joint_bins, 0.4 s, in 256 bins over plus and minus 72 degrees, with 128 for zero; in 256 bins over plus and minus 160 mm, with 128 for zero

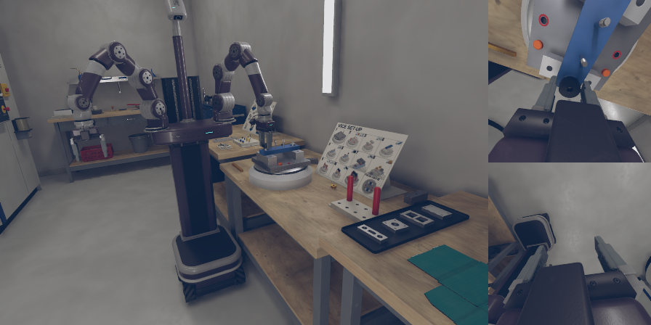R joints 54 16 19 107 0 38 -54, 269 -480 254, 0 0 -100, 0 -100 0, 94. L joints 25 8 36 112 0 24 77, 331 312 198, -1 -1 -100, 98 21 -1, 48. Torso joints 725. Base. Camera 1553 -272 537, -89 34 -30, 37 93 -6

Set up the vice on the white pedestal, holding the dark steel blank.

128 128 128 128 128 128 128 255 128 128 128 128 127 128 187 32 128 128 128 128
